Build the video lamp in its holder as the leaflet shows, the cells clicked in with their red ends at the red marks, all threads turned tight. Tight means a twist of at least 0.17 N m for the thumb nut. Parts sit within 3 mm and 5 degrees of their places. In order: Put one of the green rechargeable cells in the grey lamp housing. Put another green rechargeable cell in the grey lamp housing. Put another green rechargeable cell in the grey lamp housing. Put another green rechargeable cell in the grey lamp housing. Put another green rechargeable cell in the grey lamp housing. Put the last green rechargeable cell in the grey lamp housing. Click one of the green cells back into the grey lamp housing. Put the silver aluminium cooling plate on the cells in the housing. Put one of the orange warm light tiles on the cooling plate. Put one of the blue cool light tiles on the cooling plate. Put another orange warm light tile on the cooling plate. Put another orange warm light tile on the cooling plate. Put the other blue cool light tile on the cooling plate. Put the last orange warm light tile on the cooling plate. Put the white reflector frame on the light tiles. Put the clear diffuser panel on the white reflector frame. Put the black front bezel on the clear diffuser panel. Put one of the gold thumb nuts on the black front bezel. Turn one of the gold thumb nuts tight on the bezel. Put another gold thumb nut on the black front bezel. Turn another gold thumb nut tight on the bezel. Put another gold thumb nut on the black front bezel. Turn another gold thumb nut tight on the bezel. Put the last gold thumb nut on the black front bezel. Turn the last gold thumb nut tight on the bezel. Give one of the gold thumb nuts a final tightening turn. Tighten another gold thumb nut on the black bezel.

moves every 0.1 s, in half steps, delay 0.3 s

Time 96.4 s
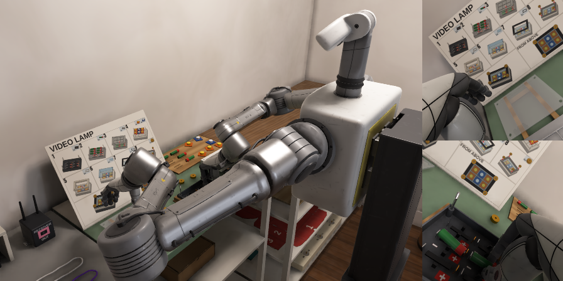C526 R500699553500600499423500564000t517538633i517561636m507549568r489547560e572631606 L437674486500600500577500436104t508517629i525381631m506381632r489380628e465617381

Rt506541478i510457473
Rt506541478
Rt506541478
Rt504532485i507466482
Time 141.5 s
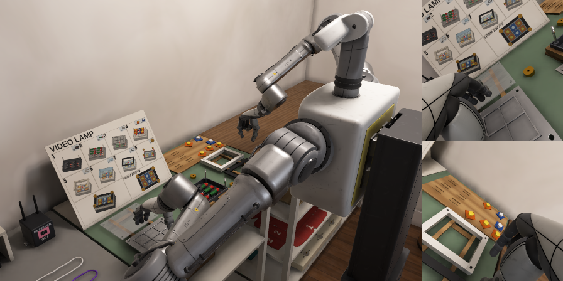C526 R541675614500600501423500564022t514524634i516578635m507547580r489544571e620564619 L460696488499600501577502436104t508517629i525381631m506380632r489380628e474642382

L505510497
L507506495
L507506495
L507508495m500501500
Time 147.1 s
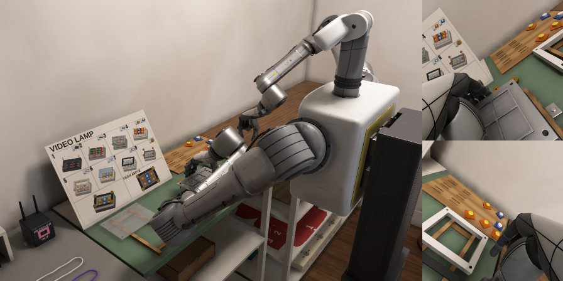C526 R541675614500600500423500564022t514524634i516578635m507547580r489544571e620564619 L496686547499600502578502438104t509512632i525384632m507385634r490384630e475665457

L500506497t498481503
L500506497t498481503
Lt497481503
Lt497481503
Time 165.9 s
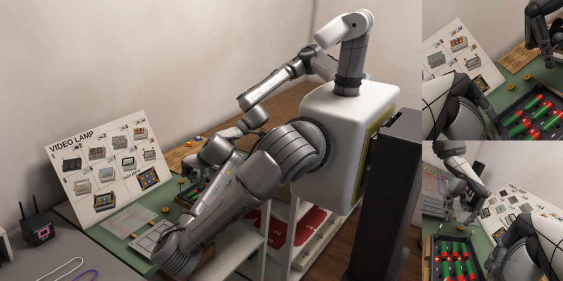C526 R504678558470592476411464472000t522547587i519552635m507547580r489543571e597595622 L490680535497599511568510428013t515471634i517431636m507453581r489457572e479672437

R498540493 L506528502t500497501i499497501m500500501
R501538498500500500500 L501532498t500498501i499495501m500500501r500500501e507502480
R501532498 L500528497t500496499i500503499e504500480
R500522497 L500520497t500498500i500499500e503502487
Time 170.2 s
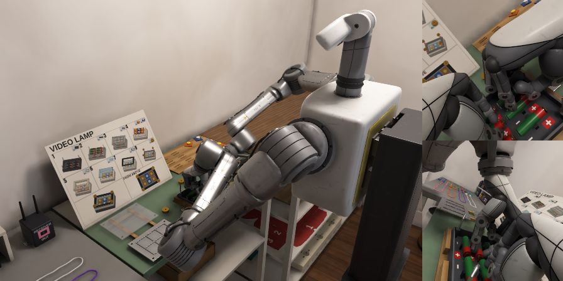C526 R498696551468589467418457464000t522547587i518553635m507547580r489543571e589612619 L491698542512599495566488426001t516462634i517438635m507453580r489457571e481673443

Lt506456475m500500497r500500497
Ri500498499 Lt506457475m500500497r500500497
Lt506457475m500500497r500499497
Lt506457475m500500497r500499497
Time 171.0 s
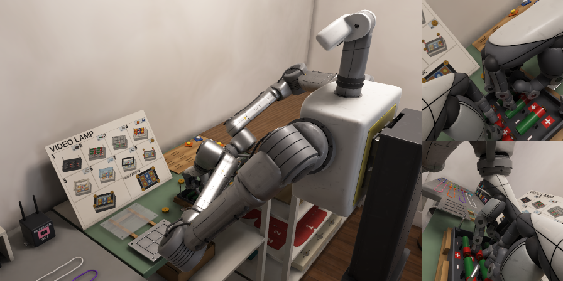C526 R498696551468589467418457464000t522547587i518553635m507547580r489543571e589612619 L491698542512599495566488426000t517460633i518439634m507453572r489456563e481673443

Ri501494498 Lt506457475r500498499
Ri501494498 Lt506457475
L498510499t506457475
Ri501496498 L498506499t506457475
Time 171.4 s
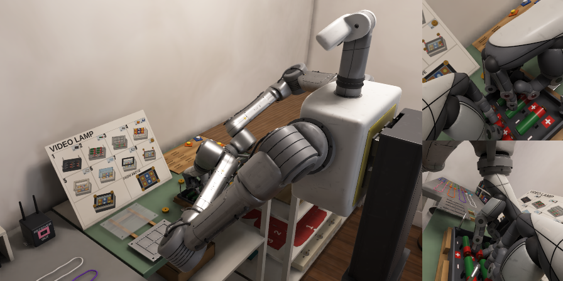C526 R498696551468589467417457463000t522547587i519551634m507547580r489543571e589612619 L491698542512599495566488426000t517460633i518439634m507452568r489454561e481673443

L498502499t506457475
L498498499t506458475
Ri500495498 L498492499t506458475
L498488499t506458475
L500488497t505461478i508537476
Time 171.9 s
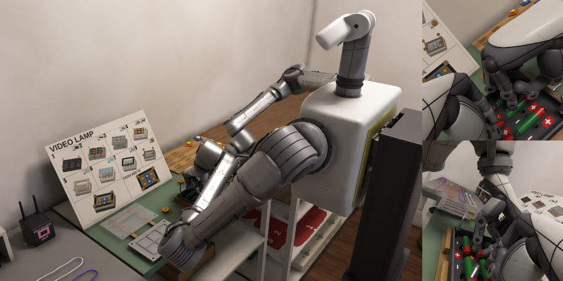C526 R498696551468589467417457463000t522547587i519551634m507547580r489543571e589612619 L491698542512599495566488426000t517460633i518439634m507452568r489453560e481673443

L501492498t503470484i506531481
L500490500t503472486i506530483m500500501r500501501
Lt499505504i499495503m499501513r500504511
L498496499t499502503i499498502
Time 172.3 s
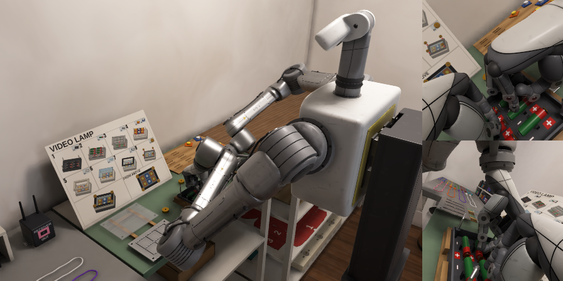C526 R498696551468589467417457463000t522547587i519550634m507547580r489543571e589612619 L491696541512599495566488426000t518452630i518443633m507452568r489453560e481672444

Ri500496499 Lt500500502i500500501
Lt500499501i500504500m500500502r500500503
R498500499500500500500i500497499 Lt500495498i501507498
Ri500497499 Lt503475489i505525488m500500497r500499498
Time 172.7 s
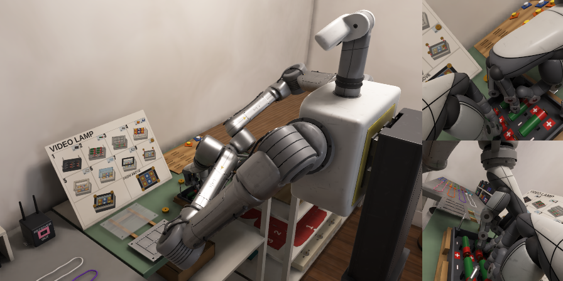C526 R498696551468589467417457463000t522547587i519550634m507547580r489543571e589612619 L491694542512599495566488426000t518455634i518440636m506453579r489457570e481672444

R497502497 Lt506459477i509539476m500500496r500500497
Lt510454470i510543469r500500497
Lt510456470m500500497r500500497
Ri500501500 Li510542470r500500497
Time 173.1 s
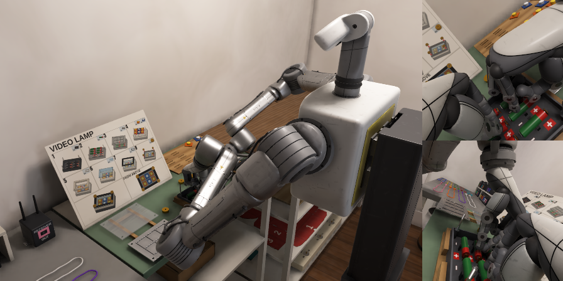C526 R497696551468589466417457464000t522547587i519549633m507547580r489543571e589612619 L490695542513599495566488426000t518454634i518444635m506453579r489456570e480672444

L501500498502500501500t508467477i509537476r500500499
R501504498 L501498498505500504500t502490492i504517491m500500502r500500502
R503506497 L504498498506498508500t498513500i500495500m500501504r500500505
R501510496501500498500 L505498497509498511500t497517501i498487502m500500505
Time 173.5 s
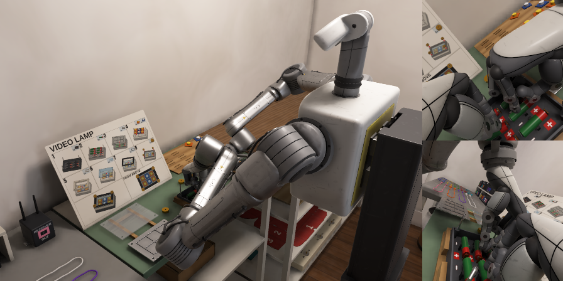C526 R497696551468589467417457463000t522547587i519549634m507547580r489543571e589612619 L491694542512599495566488426000t519449632i517441636m506453575r489457566e481672444

R501514496i499502501 L504498498509500508500
R501520496503502497500 L503500500505500504500t499508501i499494501
R501524496 L501506498t500501501i499499500
R500528497i499502501 L498512499
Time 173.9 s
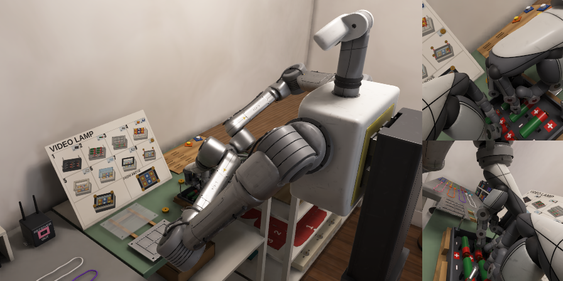C526 R497696551469589467417457463000t522547587i519549633m507547580r489543571e589612619 L491694542507600500567496426004t516463632i518434636m506453580r489457571e482673442

R498530496i499503501 L498516499t500498501
R498532496503500497500 L498520499
L498522499
Ri499503501 L497526497t500501501
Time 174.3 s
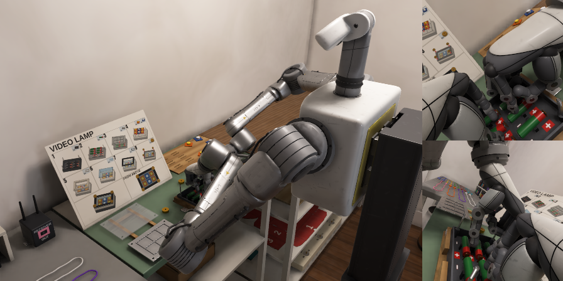C526 R498696551468589467417457464000t522547587i519550634m507547580r489543571e589612619 L492695542505600501567497426009t516467634i517431636m506453580r489457571e483674442

L497528497
L497532497t499504502i499498501
L497532497t499506503
L497534497
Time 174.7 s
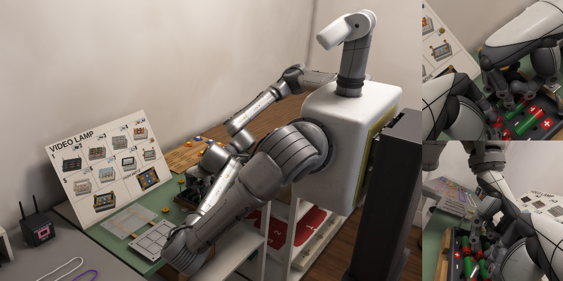C526 R498696551468589467417457463000t522547587i519551634m507547580r489543571e588612619 L492698542505600502567498426001t517461633i517434636m506453580r489457571e483675441

Lt498508503
Lt498509503
Lt498509502i499496500
Ri499503501 Lt498509502
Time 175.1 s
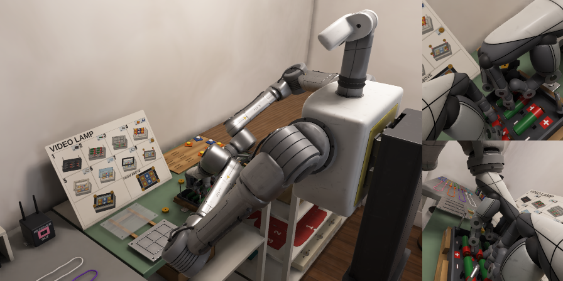C526 R498696551468589468417457463000t522547587i519551634m507547580r489543571e588612619 L492699542505600502567498426000t517460633i517435636m506453580r489457571e484675440

Lt499504501i500499500
Lt504481494i504518493m500500498r500500498
Lt507464483i507534482m500500496r500500497
Lt510455473i510543472r500500497
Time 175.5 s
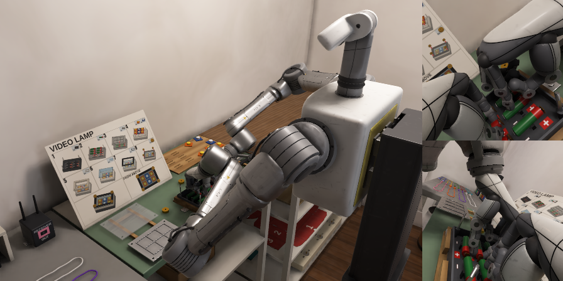C526 R498696551468589467417457464000t522547587i519551634m507547580r489543571e588612619 L492699542505600502567498426001t517462634i517437635m506453580r489457571e484675440

L497526497i509543472m500500497r500500497
Lm500500497r500500497
Lm500500497r500500497
Lm500500497r500499497
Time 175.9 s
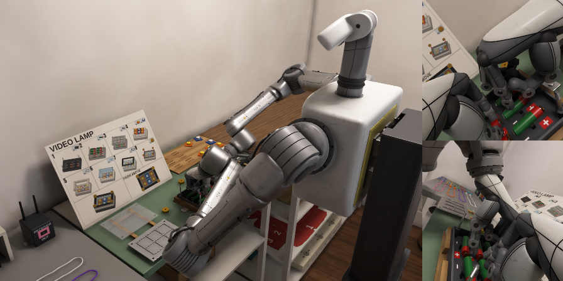C526 R498696551468589467417457464000t522547587i519551634m507547580r489543571e588612619 L492699542505600503567498426000t517460634i517438635m507452577r489457568e484675440

Lt507455473m500500497r500499497
Lt507455473m500500497r500499497
Lt507455473m500500497
Lt507455473m500500497r500499498
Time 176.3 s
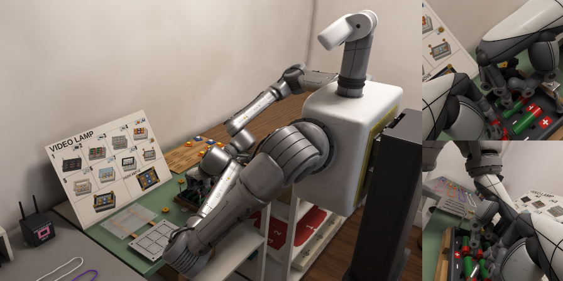C526 R498696551468589468417457464000t522547587i519552634m507547580r489543571e588612619 L492699542505600503567499426000t517460634i517438634m507452573r489456564e484675440

L495522496t507455473m500500497
L497518497t507455473m500499498r500498499
L498510499t507455473
L500502497t507456473i510544472
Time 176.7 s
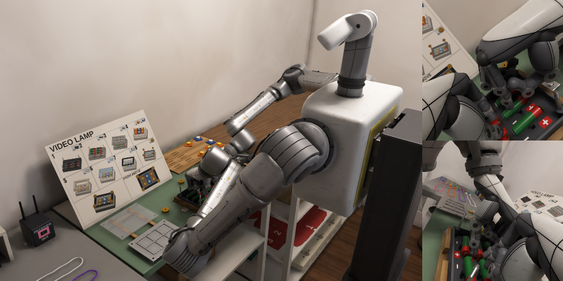C526 R498696551468589468417457464000t522547587i519552634m507547580r489543571e588612619 L492699542505600503567499426000t517460634i517438634m507452570r489455561e484675440

L501496498t506456473
L500492500t506457474
L500490500t506457474
Ri500498499 Lt506456474
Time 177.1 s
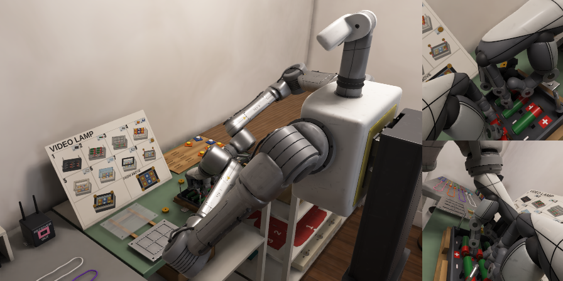C526 R497697551469589468417458464000t522547587i518553635m507547580r489543571e588612619 L492699542505600502567498426000t517459633i517436635m507451568r489453560e484675440

Ri500497499 L501492498t506456474
Ri501495498 Lt506456474
Lt506457474
Ri501493498 Lt506457474
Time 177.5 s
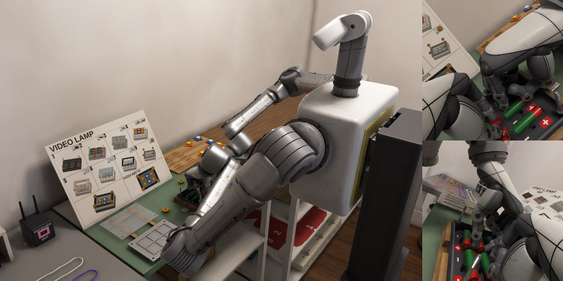C526 R497700551469590468417459463000t522547587i517559637m507547580r489543571e588614618 L492699542506600501567497426000t517459633i517437635m507451568r489453560e484675441

Ri501492498 L500492500t506457474
Ri501491497 L500490500t506456474
Ri502490497 L500488500t506457474
Ri502488495 L500488500t506457474
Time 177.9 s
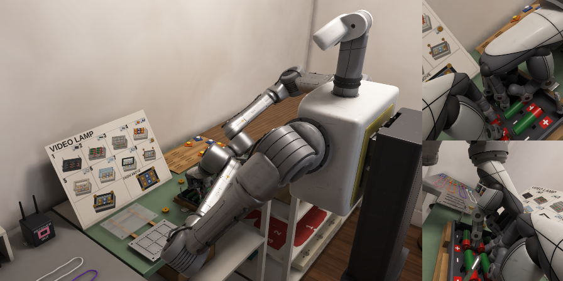C526 R496700551469590469416459464000t522547587i518558636m507547580r489543571e588614618 L492699542506600501567497426000t517459633i517436635m507451568r489453560e484675441

Ri502487495 Lt506457474i510545471
Ri502486495 Lt506457474
Lt506457474
Ri502486495 Lt506457474
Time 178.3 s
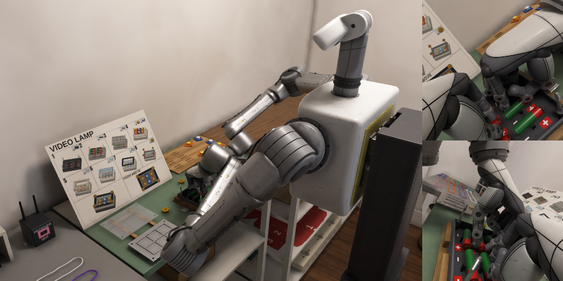C526 R496700551469590469416459464000t522547587i518557636m507547580r489543571e588614618 L492698542506600501567497426000t517459633i517436635m507451568r489453560e484675441

Ri503484494 Lt506457474
Ri503483494 L499490502t506457474
Ri503483493 L500488500t506457474
L500488500t506457474
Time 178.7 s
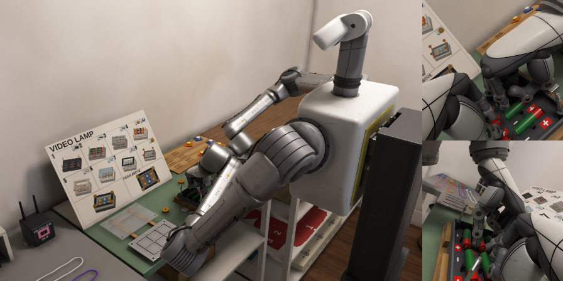C526 R496700551469590469416459464000t522547587i518557636m507547580r489543571e588614618 L492698542506600501567497426000t517459633i517436635m507451568r489453560e484675441

Ri503484494 L500486500t506457475
Ri503485494 Lt506457475
Lt506457475
Ri503483493 Lt505458475i510546470
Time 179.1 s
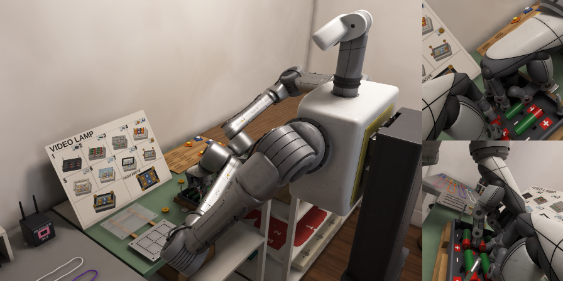C526 R496700551469590469417459464000t522547587i518555635m507547580r489543571e588614618 L492697542506600501567497426000t517459633i517436635m507451568r489453560e484675442

Lt505459476
Lt505459476i510548470
R519500484i493484493 Lt505460476
Ri493485493 Lt505460476
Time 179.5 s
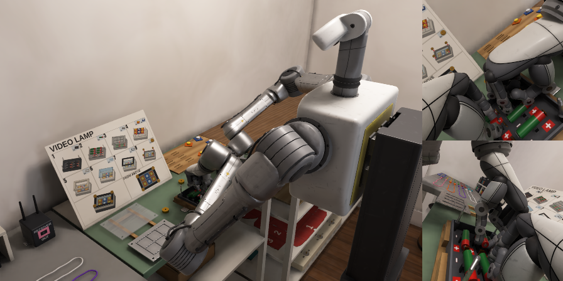C526 R495700552469590469416459464000t523548587i526555636m507547580r489543571e588614618 L492696542506600501567497426000t517458633i517435635m507451568r489453560e484675442

Ri496484493 L509494495t505460476
Ri504483493 Lt505460476i510548469
Lt505460476
Lt505460477
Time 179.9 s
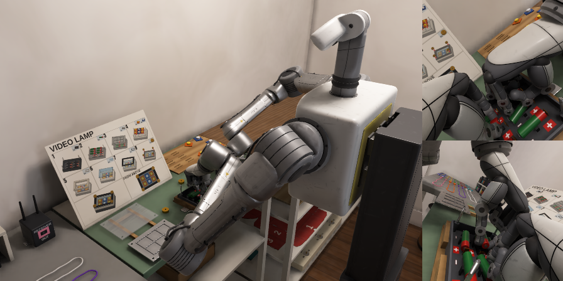C526 R496700551469590469416459464000t522548587i518553635m507547580r489543571e588615618 L492695542506600501567497426000t517457633i517435635m507451568r489453560e484675442

Lt505460477
Ri504482492 Lt505460477
R513498497 Lt505460477
R511492496 Lt505461477
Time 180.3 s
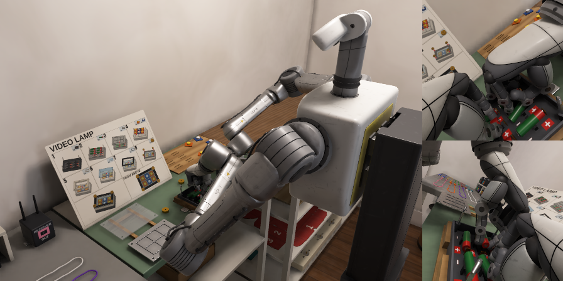C526 R496700551470590469416459463000t522547587i518552635m507547580r489543571e588614618 L492695542506600501567497426000t517457633i517434635m507451568r489453560e484675442

R513480497i505482492 Lt505461477
R516466500 Lt505461477
R517458501 Lt505461477
R514460502 Lt505461477
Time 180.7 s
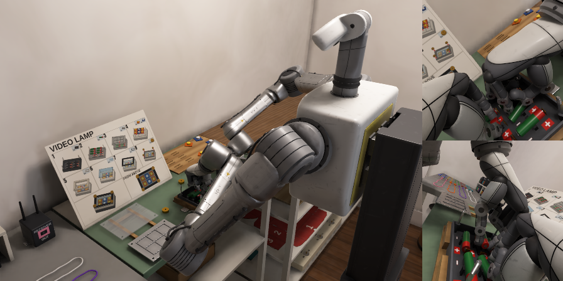C526 R496699551470590469416459463000t522547587i518552635m507547580r489543571e588613618 L492695542506600501567497426000t517457633i517434635m507451568r489453560e484675442

R507468504i499502501 Lt505461477
R505474504501502498500i498509504 Lt505461477
R509472508503512497500i498510504 Lt504461477
R517466517505524494500e555512512 Lt504461477
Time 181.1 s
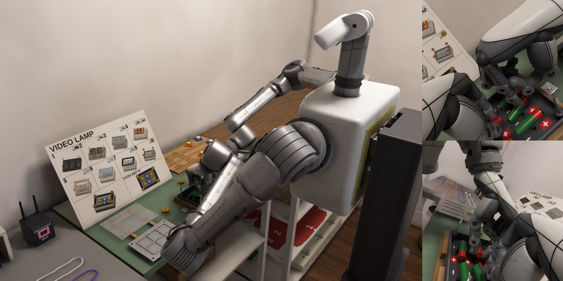C526 R499691552469590469417459463000t522546587i520542630m507547580r489543571e590606620 L493695542506600501567497426000t517457633i517434635m507451568r489453560e484675442

R535460530509542486500e589542512 Lt504461477
R552456544512558479500e594550506 Lt504461477
R559456555513568475500 Lt504461477
R558460559510574472500 Lt504461477i510549468
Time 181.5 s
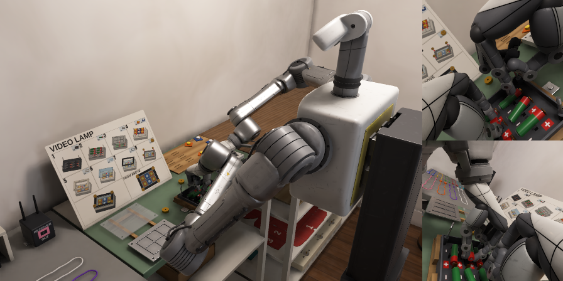C526 R502685556470593478409465478000t522547587i519551634m507547580r489543571e601609622 L492695542506600501567497426000t517457633i517434635m507451568r489453560e484675442

R555472562506576471500 Lt504461477
R555482562504576470500 Lt504461477
R549492557502568473500 Lt504461477
R541496545501554477500 Lt504461478
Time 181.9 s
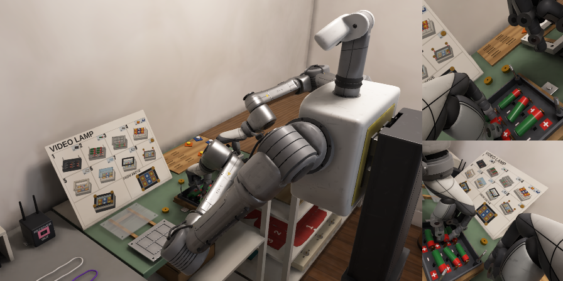C526 R515677570483598496405484526000t522547587i519551634m507547580r489543571e612613622 L493695542506600501567497426000t517457633i517434635m507451568r489453560e484675442

R525498529500536484500 Lt504461478
R511498515499520492500 Lt504461478
R505498504 Lt504461478
R501498498501502498500 Lt504461478
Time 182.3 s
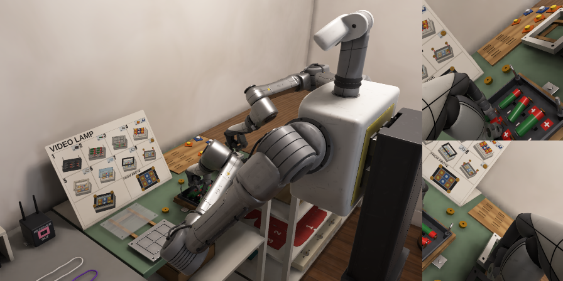C526 R525676580498600500421499561000t522547587i519551634m507547580r489543571e610612622 L493695542506600501567497426000t517457633i517434635m507451568r489453560e484675442

Lt504461478
Lt504461478
Lt504461478
Lt504461478
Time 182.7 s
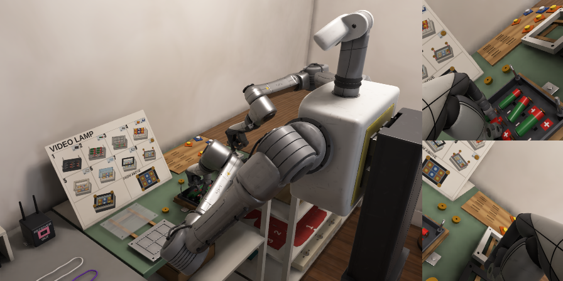C526 R525676581500600500423500564000t522547587i519551634m507547580r489543571e610612622 L493695542506600501567497426000t517457633i517434635m507451568r489453560e484675442

L501498498503498503500t504461478
L503498497508490506500t504461478
L504500495509484511500t504461478
L505504497511484512500t504462478
L504508498509488511500t504462478
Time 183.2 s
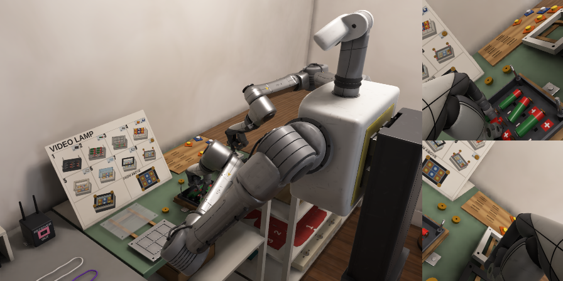C526 R525676581500600500423500564000t522547587i519551634m507547580r489543571e609612622 L493695542504600504570500428000t517457633i517434635m507451568r489453560e485676442

L501512498t504462478
L500514497502498501500t504462478
L500512497t504462478
L501508498t504462478i511549467
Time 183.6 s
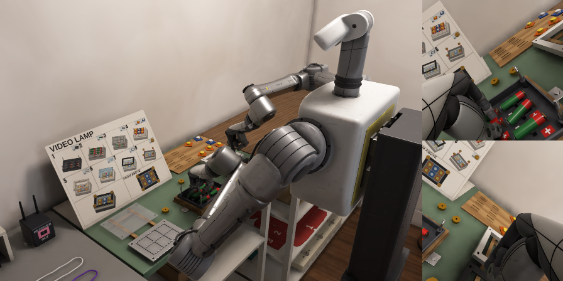C526 R525676581500600500423500564000t522547587i519551634m507547580r489543571e609612622 L493697542496599510575509435000t517457633i517434635m507451568r489453560e489679441

Lt504462478
Lt504462478
Lt504462479
Lt504462479
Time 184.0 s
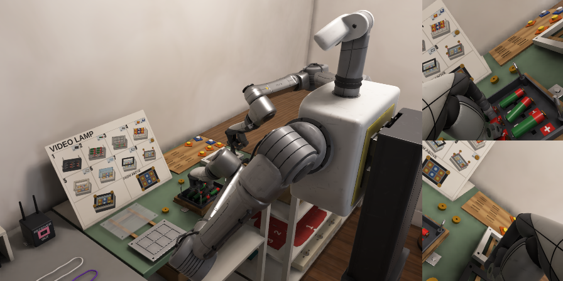C526 R525676581500600500423500564000t522547587i519551634m507547580r489543571e609612622 L493698542496599510575510435000t517457633i517434635m507451568r489453560e489679440

L501504498t504462479
L501508498t504462479e496496499
L501514498t504462479
L501520498t503462479
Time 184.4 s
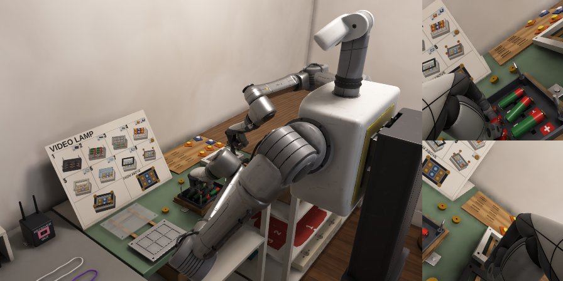C526 R525676581500600500423500564000t522547587i519551634m507547580r489543571e609612622 L493698542496599510575509435000t517457633i517435635m507451568r489453560e489679440

L501522498t503462479
L501522498t506459475i511547472
L501516498t506459475
L500506500t505460475
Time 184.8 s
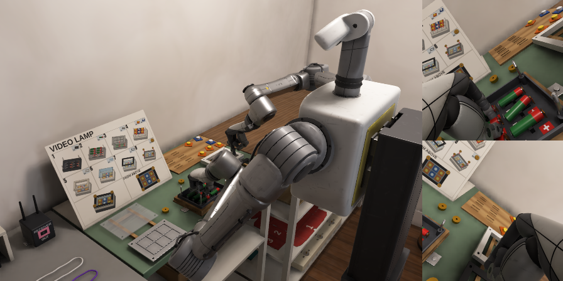C526 R525676580500600500423500564000t522547587i519551634m507547580r489543571e609612622 L493699542496599511575510435000t518457633i517434635m507451568r489453560e489679439

L500498500t506461476i511548471
L500496500t506461476
Lt506461476
Lt506460475
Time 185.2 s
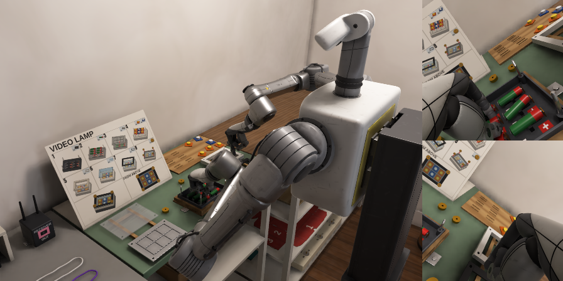C526 R525676581500600500423500564000t522547587i519551634m507547580r489543571e609612622 L493699542496599510575509435000t518456632i517433635m507451568r489453560e489679439

Lt506460475
Lt502476489i505529488
Lt500498499i500503499
L503494500t500501500i499500500
L503486500i499499500
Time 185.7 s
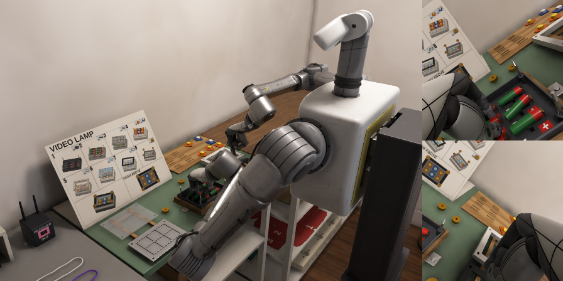C526 R525676581500600500423500564000t522547587i519551634m507547580r489543571e609612622 L493699542496599510575509435000t518456632i517433635m507451568r489453560e489679439

L501476498
L501466496
L499464489496498499500
L495474478490496497500t500501500i500501499m500500502r500501502e484488513
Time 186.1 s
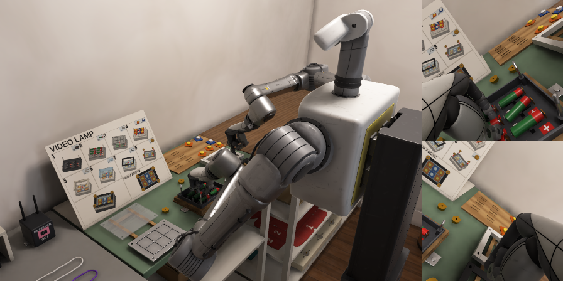C526 R525676581500600500423500564000t522547587i519551634m507547580r489543571e609612622 L493697542496599510575509435000t517458633i517432636m507451568r489453560e489679440

L492484472487496497500t499505501i500502500m500502504r500502506
L492494472488496495500t499506502m500502508r500503507
L495498481491498495500i500502500m500500505r500502507
L499498489i500502500m500500505r500501505
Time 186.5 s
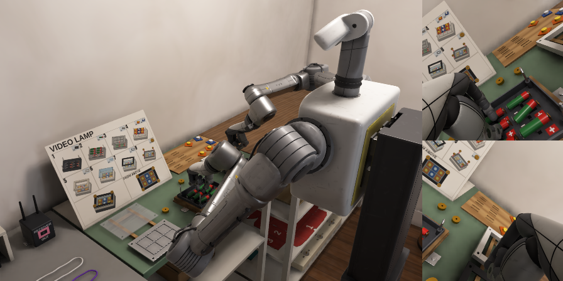C526 R525676581500600500423500564000t522547587i519551634m507547580r489543571e609612622 L492692538498600504577504436001t517459633i517432635m507452570r489454563e486677442

Lt500501500
Lt500501500m500500502
Lm500500502r500500501
Lm500500502
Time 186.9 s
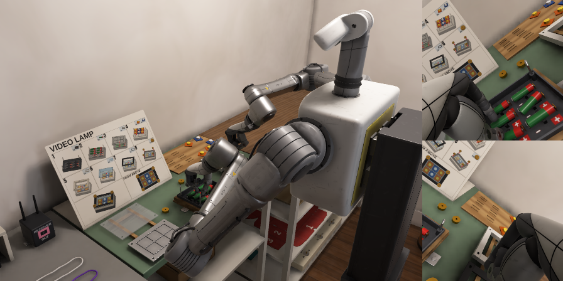C526 R525676581500600500423500564000t522547587i519551634m507547580r489543571e609612622 L491691535500600500577500437004t516464634i517434636m507453577r489456571e486677442

Lm500500502
L498502499
L496502499m500500501
hold
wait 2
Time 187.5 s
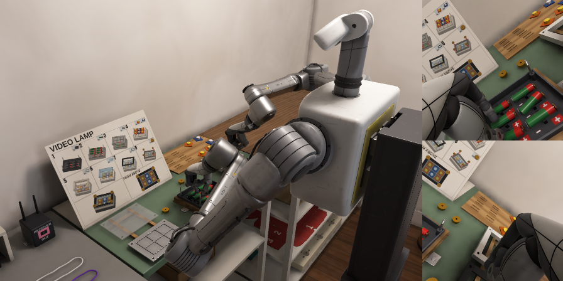C526 R525676581500600500423500564000t522547587i519551634m507547580r489543571e609612622 L491692536500600500577500437004t516464634i517434636m507453580r489456571e486676442

L499500504t500497500i500504500
L497502510t501495500i501506500
L494504513i501506500
L493504515t501496500i501506500
L495502512t500496500i500506499
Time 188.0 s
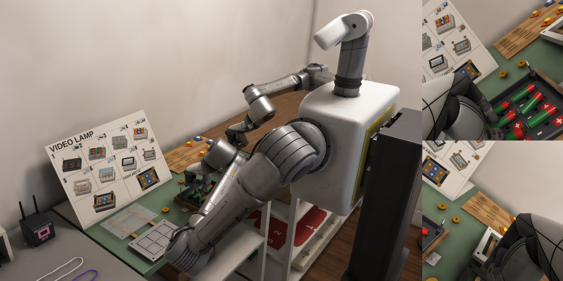C526 R525676581500600500423500564000t522547587i519551634m507547580r489543571e609612622 L490692537500600500577500437000t517462634i517438636m507453580r489456571e486676443

L499502504t500496500i500504499
L501506498t501496500
L500514497t501491496i502511496m500500499r500500499
L500518497t500496498i501507498m500500496r500500497
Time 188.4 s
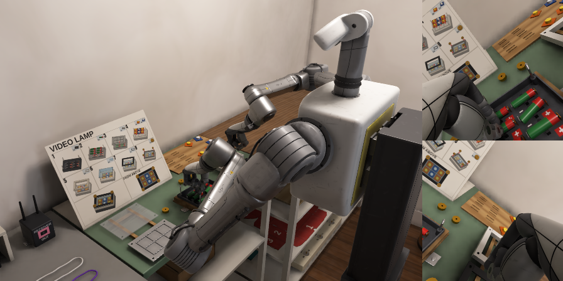C526 R525676581500600500423500564000t522547587i519551634m507547580r489543571e609612622 L489693540500600500577500437000t517458635i518444636m507453580r489456571e486676444

L501520498t500497499r500500497
L503520497t502481493i504520492m500500497r500500497
L503520497t504466483i507534481m500500497r500500497
Lt506458475i510542472m500500497r500500497
